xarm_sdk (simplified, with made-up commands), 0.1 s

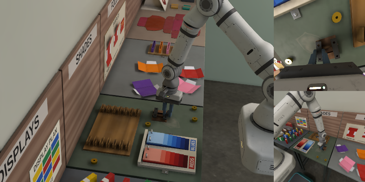R 470 -213 24, 0 0 -100, 97 -23 -1, 17. Base. Camera 413 1366 1067, 11 -85 -51, -99 -16 5
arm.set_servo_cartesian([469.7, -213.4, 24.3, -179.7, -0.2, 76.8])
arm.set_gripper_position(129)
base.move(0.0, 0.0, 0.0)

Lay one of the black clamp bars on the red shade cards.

arm.set_servo_cartesian([471.7, -200.9, 35.7, -179.7, -0.2, 77.8])
arm.set_gripper_position(0)
base.move(0.1, 0.0, 0.0)
